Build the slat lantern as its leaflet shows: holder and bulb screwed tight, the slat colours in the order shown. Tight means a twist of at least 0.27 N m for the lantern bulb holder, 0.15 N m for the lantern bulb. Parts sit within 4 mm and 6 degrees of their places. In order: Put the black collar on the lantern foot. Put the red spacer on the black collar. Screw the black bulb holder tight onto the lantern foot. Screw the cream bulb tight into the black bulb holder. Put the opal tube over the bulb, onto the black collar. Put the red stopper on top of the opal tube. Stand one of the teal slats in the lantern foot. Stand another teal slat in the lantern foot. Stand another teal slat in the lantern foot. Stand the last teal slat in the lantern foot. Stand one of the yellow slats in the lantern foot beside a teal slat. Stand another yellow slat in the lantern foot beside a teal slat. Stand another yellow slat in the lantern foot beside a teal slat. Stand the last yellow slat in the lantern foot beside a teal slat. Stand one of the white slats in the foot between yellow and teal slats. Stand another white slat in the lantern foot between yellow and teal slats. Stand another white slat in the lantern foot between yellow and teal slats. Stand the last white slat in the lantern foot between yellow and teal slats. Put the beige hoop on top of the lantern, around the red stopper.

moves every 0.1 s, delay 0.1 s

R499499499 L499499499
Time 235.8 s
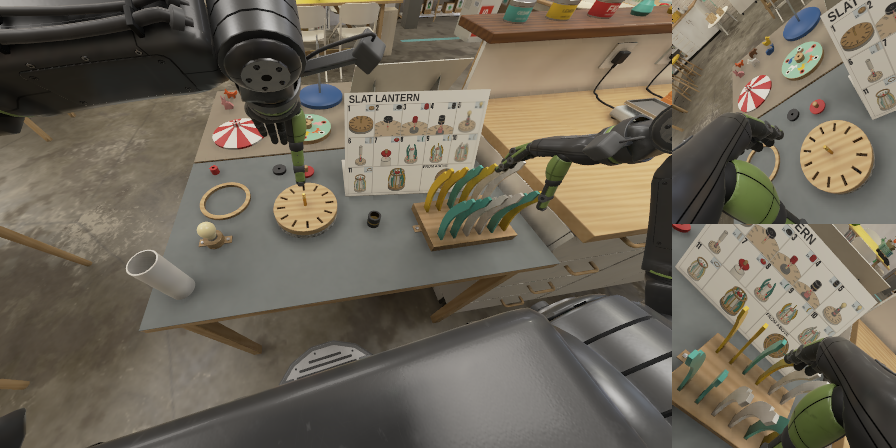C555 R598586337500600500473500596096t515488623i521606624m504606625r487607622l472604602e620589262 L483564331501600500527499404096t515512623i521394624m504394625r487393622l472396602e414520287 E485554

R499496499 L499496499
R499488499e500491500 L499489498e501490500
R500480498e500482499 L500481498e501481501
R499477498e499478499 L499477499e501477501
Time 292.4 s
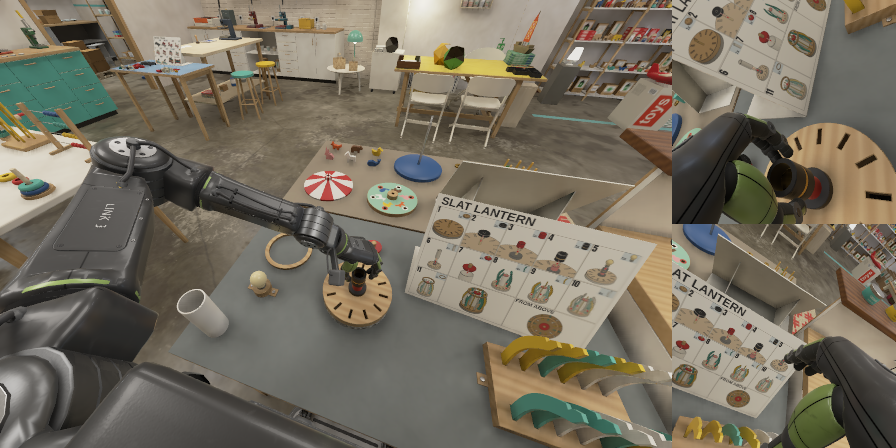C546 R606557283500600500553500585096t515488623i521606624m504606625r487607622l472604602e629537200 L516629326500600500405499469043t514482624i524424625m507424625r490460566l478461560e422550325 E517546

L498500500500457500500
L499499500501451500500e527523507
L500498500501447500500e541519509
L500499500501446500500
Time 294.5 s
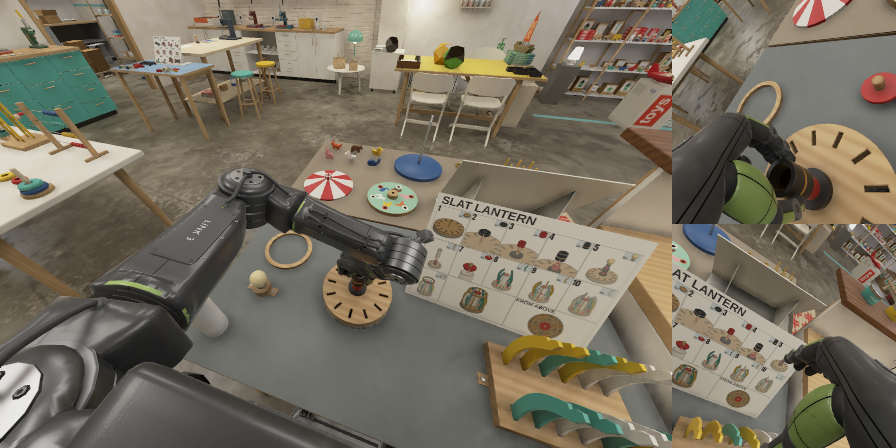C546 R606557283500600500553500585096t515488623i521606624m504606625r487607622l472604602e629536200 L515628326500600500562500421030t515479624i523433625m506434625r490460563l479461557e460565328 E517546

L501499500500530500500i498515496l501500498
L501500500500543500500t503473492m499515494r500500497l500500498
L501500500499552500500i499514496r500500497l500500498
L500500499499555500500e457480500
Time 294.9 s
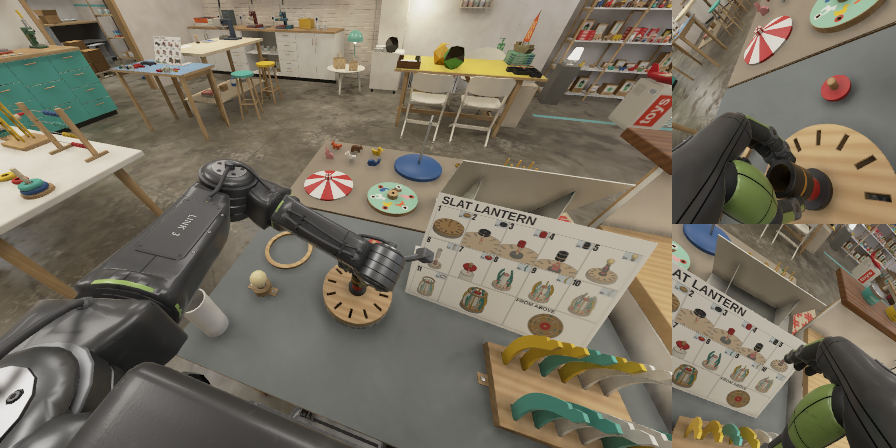C546 R606557283500600500553500585096t515488623i521606624m504606625r487607622l472604602e629536200 L516628327499600500505500400030t514479624i523434625m506435625r490460560l479461554e449560330 E517546

L500500499500555500500r500499498l500499498
L500500499500555500500e453480494
L500500499499554500500
L500500498499553500500i498513496m500513495r499499499l500499499e470476492
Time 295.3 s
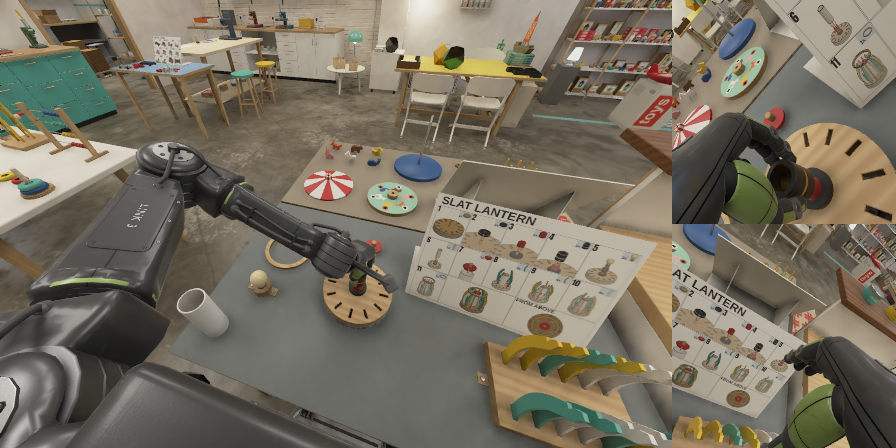C546 R606557283500600500553500585096t515488623i521606624m504606625r487607622l472604602e629537200 L517629327498600500438499422030t516479624i524434625m506435625r490460558l479460552e434554329 E517546

L499499498499546499500
L499499499500530498500
L499499500500517499500r500499499l500499499
L499499500499512500500
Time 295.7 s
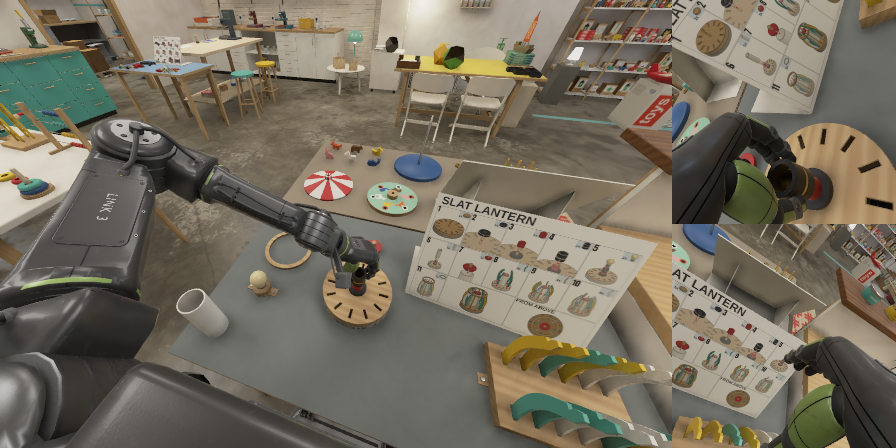C546 R606557283500600500553500585096t515488623i521606624m504606625r487607622l472604602e629536200 L516629326499600500405500468030t516479624i524434625m506435625r490459557l478459552e426544326 E517546

L500499500500511500500
L500498499500511500500t500472492r500498499e513480499
L499498499500511500500
L499498500500511500500
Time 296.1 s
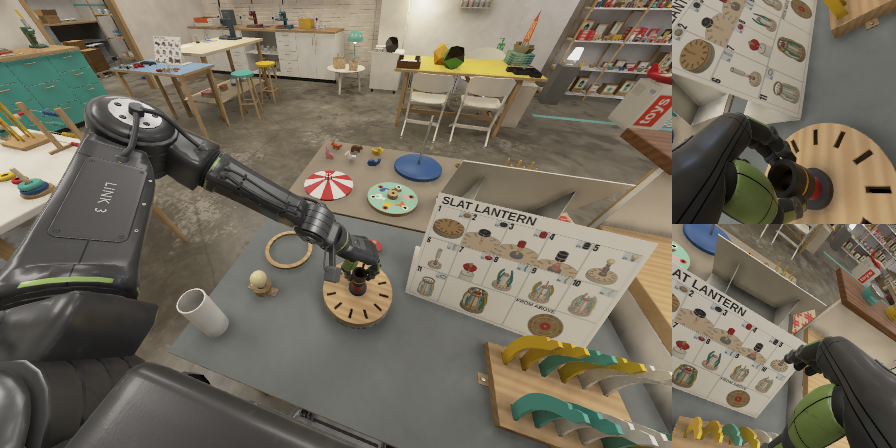C546 R606557283500600500553500585096t515488623i521606624m504606625r487607622l472604602e629536200 L517629326499600500401499485030t516480624i524434625m506435625r490457556l478458551e430536325 E517546

L499498501500511500500e517481498
L500498502501511500500
L500499501501516500500
L500499501500521500500
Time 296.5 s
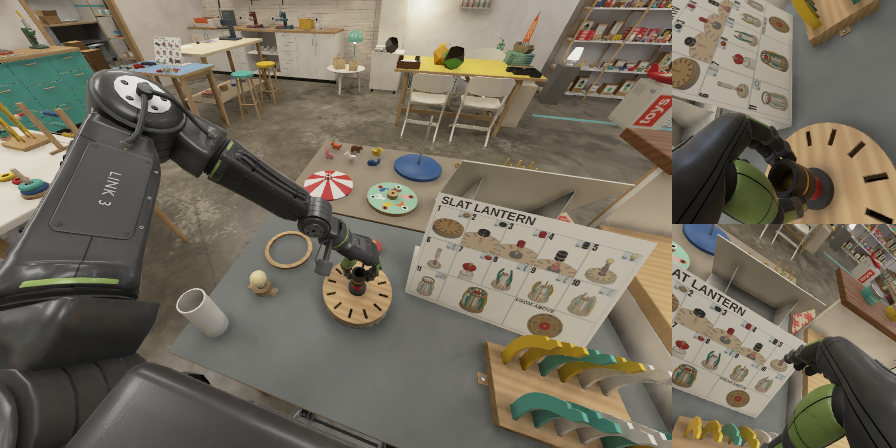C546 R606557283500600500553500585096t515488623i521606624m504606625r487607622l472604602e629536201 L516629326498600501400498507030t517480624i524435625m506436625r490457556l478458551e432534326 E517546

L499499501499523499500e476552503
L499499500500523500500e485544501
L499499500500527500500t498472492e497540502
L498499500500538501500
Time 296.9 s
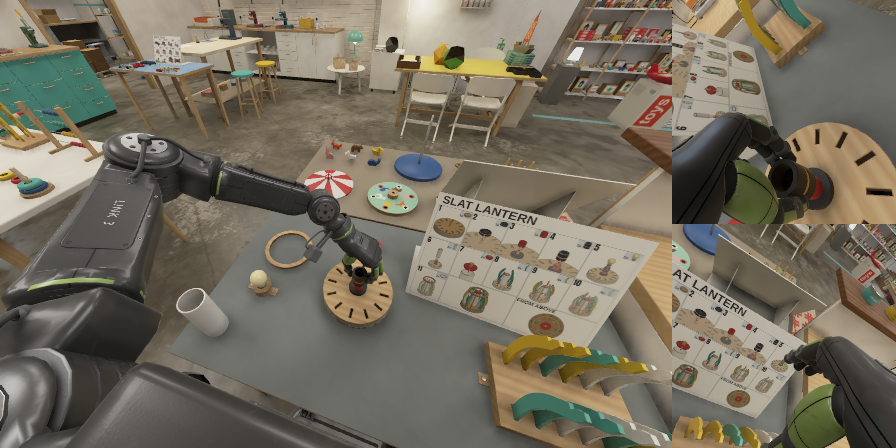C546 R606556283500600500553500585096t515488623i521606624m504606625r487607622l472604602e629536200 L517628325499600500407499537030t517480624i524434625m506436625r490457556l478458551e427548327 E517546

L498500500500548500500
L498500501500553500500
L498499501500555501500e547508506
L498499501500556501500t497473492
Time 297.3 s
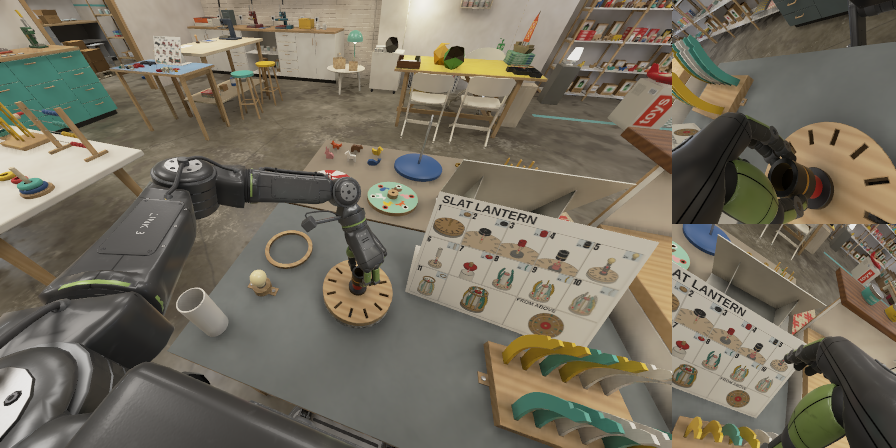C546 R606556283500600500553500585096t515488623i521606624m504606625r487607622l472604602e629536201 L516628325500600500454500589030t517479624i524434625m506435625r490457556l478458551e436560329 E517546

L498500501500556501500e551500501
L498499501501555501500e550493499
L498499501501555501500
L498499502501556501500e537491494
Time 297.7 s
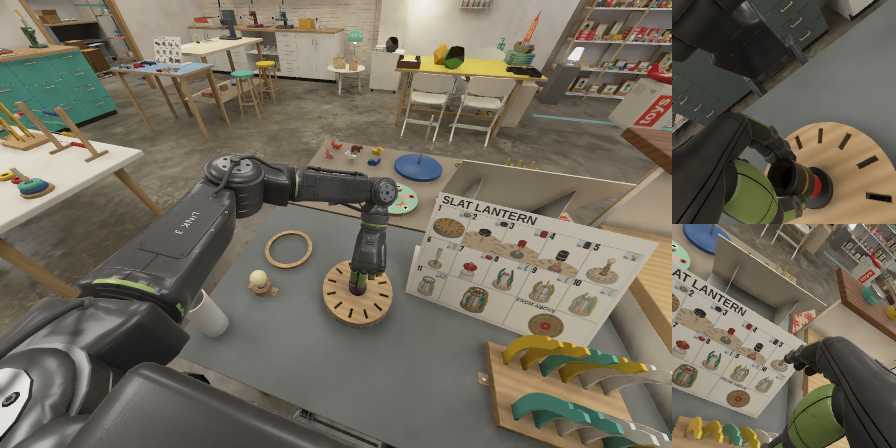C546 R606556283500600500553500585096t515488623i521606624m504606625r487607622l472604602e629536201 L515628325500600499543500590030t516478624i524433625m506434626r490457556l478458551e461559329 E517546

L498499502501552501500t498482495i499510497m500511496
L498499501501539501500t500495499i500503499m500504499
L499499501501525501500t501501500i500499500m500499500
L499499501501512501500t502504500i500497500m500497500
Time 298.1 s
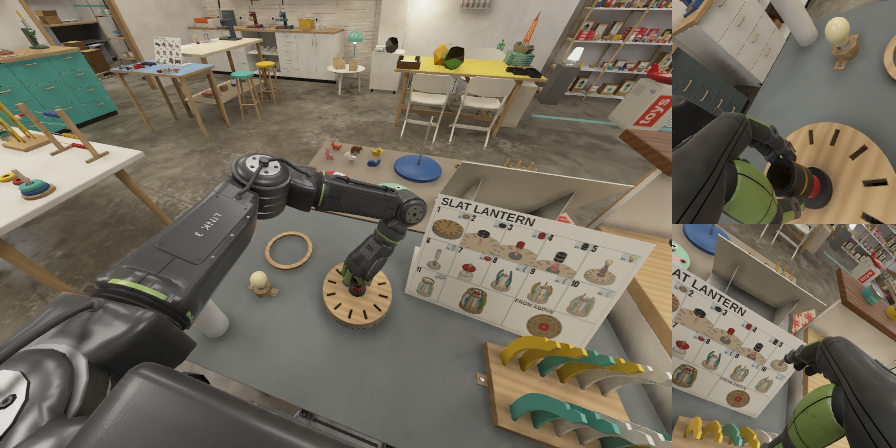C546 R606558283500600500553500585096t515488623i521606624m504606625r487607622l472604602e629537200 L515629325500600499584500554031t515479624i525432625m507433626r490457556l478458551e468558328 E517546

Lt501505500i499494500m500495500
Lt500506500i499492500m500491499r500501502l500500503
Lt499502500m500492499r500502506l501502505
Lt499499500i500498500m500496499r500502504l501503505
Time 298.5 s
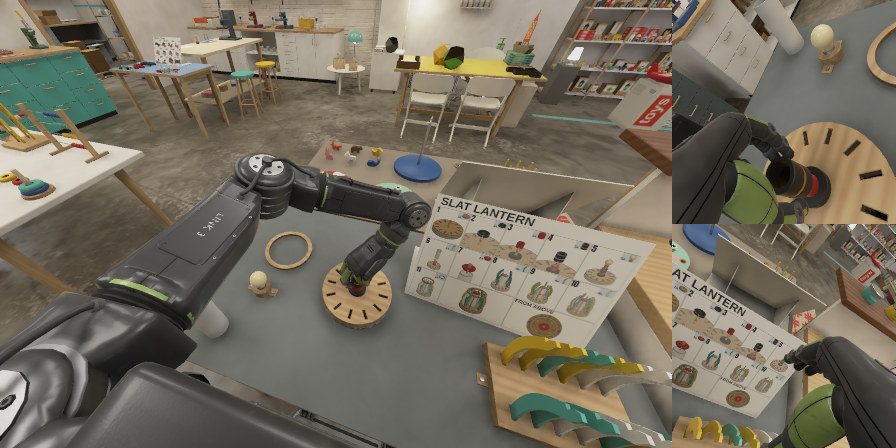C546 R606558283500600500553500585096t515488623i521606624m504606625r487607622l472604602e629536200 L515629326499600500587501548044t516484624i524425626m506425626r490457557l478458552e469557327 E517546

L498499499500498500500m500501500r500502506l501502504
L497499498500488499500m500502500r500501505l500500503e496500502
L497499498501475499500r500501505l500500502
L498498499501461499500r500500502l500500502
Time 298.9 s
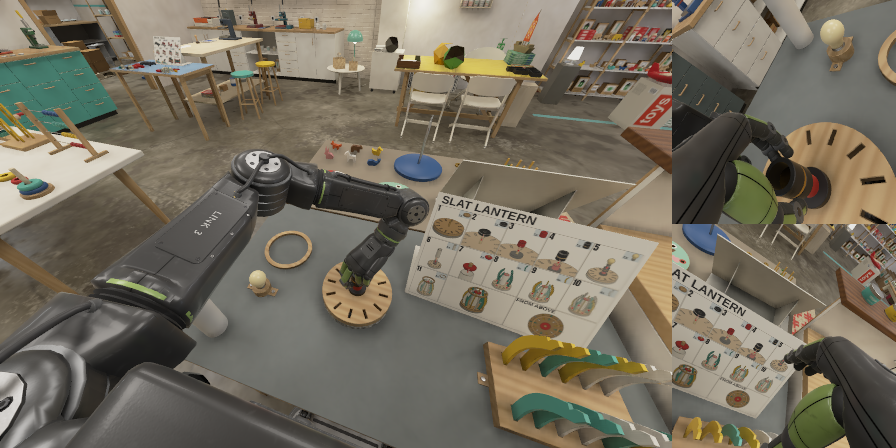C546 R606556283500600500553500585096t515488623i521606624m504606625r487607622l472604602e629535200 L515628325500600500581500559043t515482624i524424626m506424625r490460564l478460558e468555327 E517546

L500497500500451499500r500500501e474506504
L499500500499447499500
L500500500500446499500e460503503
L499500499500445499500
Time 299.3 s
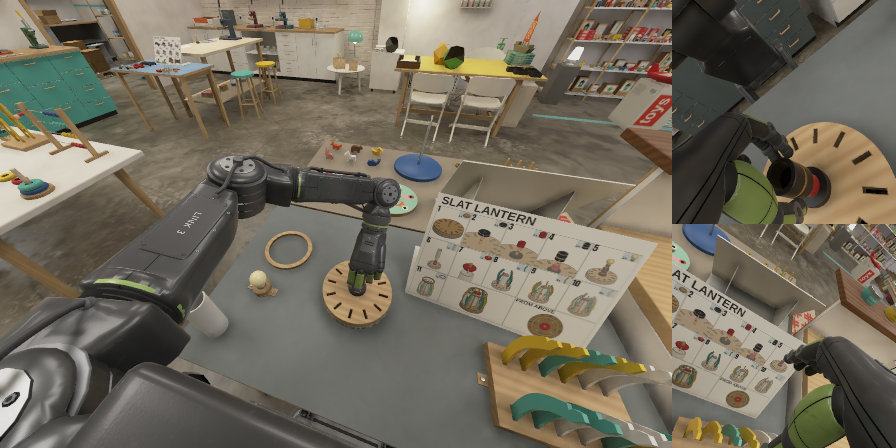C546 R606557283500600500553500585096t515488623i521606624m504606625r487607622l472604602e629536200 L515628325500600501521499598043t515482624i524424626m507424625r490460566l478461559e458559329 E517546

L500498499500446499500e453498499
L500499499500446498500
L500499500500446498500e455491494
L499499500500448498500
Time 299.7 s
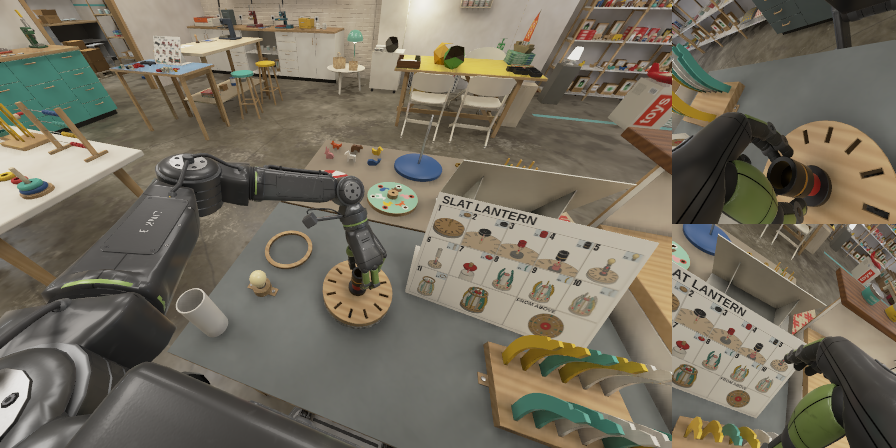C546 R606556283500600500553500585096t515488623i521606624m504606625r487607622l472604602e629536200 L516628325499600501443499582043t515482624i524424626m507424625r490460566l478461559e438558329 E517546

L499498500500452498500
L500498500500462498500e484476495
L500498499500473499500
L499499499500479499500
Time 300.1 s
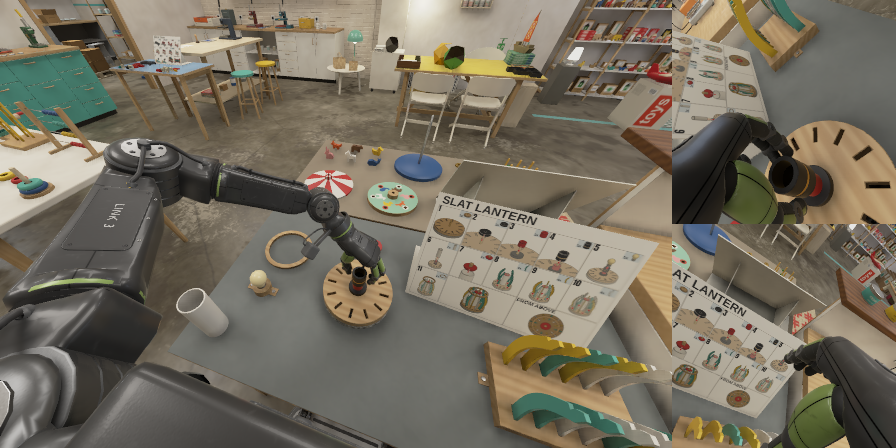C546 R606556283500600500553500585096t515488623i521606624m504606625r487607622l472604602e629536200 L516628326499600500405499532043t515482624i524424626m507424625r490460566l478461559e426551326 E517546

L499500499500481499500
L499498500501481499500e512467498
L499498499500481500500
L498498498499483500500
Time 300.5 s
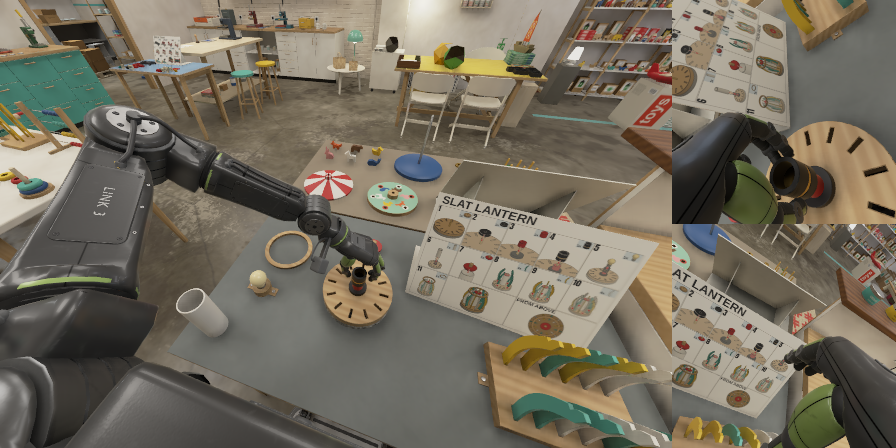C546 R606556283500600500553500585096t515488623i521606624m504606625r487607622l472604602e629536200 L516628326500600501400500503043t515482624i524424626m507424625r490460566l478461559e428539325 E517546

L499499498499484500500e495504500
L498500499500483500500
L498500500500483500500
L498499501500483500500
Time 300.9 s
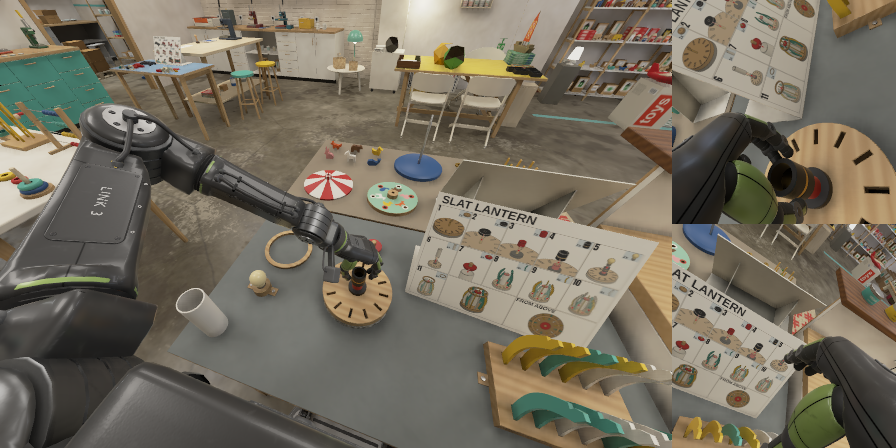C546 R606556283500600500553500585096t515488623i521606624m504606625r487607622l472604602e629536200 L516628326499600500402499478043t515482624i524424626m507424625r490460566l478461559e427539325 E517546

L499499500500481500500
L499500499500469500500e503522503
L499500499500455500500
L500499500501448499500
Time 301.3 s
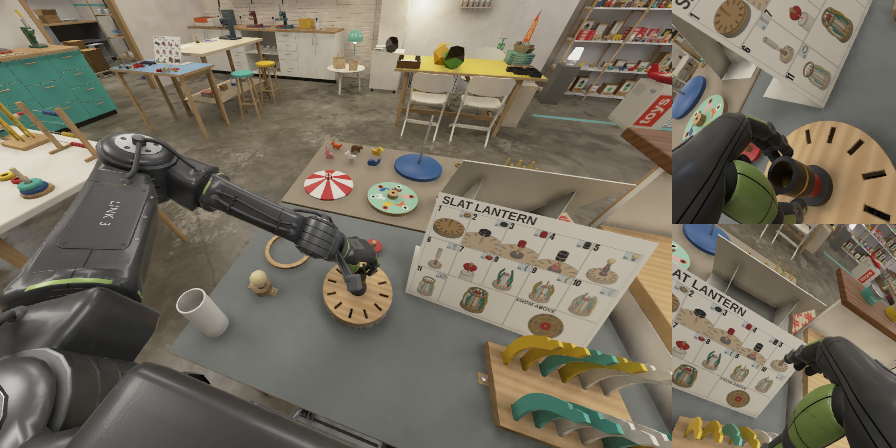C546 R606557283500600500553500585096t515488623i521606624m504606625r487607622l472604602e629536200 L516628326499600500419499442043t515482624i524424626m507424625r490460566l478461559e425549326 E517546

L499500500501446500500e542522509
L498499500501445500500
L499499499501445500500e550517505
L499500498500446500500e551513501
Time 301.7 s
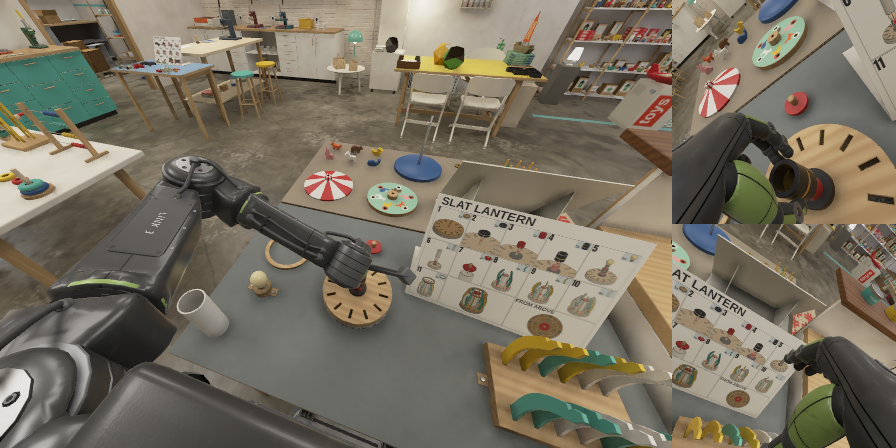C546 R606557283500600500553500585096t515488623i521606624m504606625r487607622l472604602e629536200 L516628327501600500487500401043t515482624i524424626m507424625r490460566l478461559e439559329 E517546

L498499498500447501500t500496500i500505500m500504500e548496500
L498498498500456501500t500500501i500506500m500505500e542485498
L498498499500468501500t500501500i500506500e527487498
L498499499500482501500i500506500m500505500
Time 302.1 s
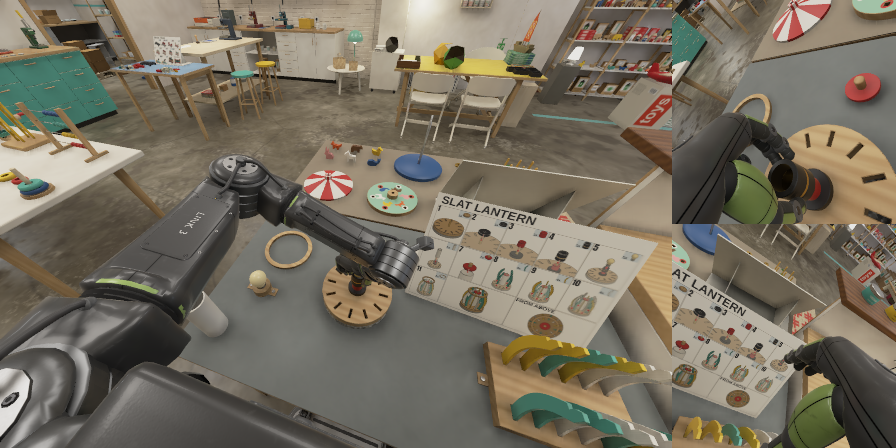C546 R606557283500600500553500585096t515488623i521606624m504606625r487607622l472604602e629536200 L515628326500600501554501416038t514482625i524429626m506428625r490460566l478461559e458559329 E517546

Li500506500m500505500
L499499499499499500500i500506500m500505500
Lm500505500
Li500501499m500502500
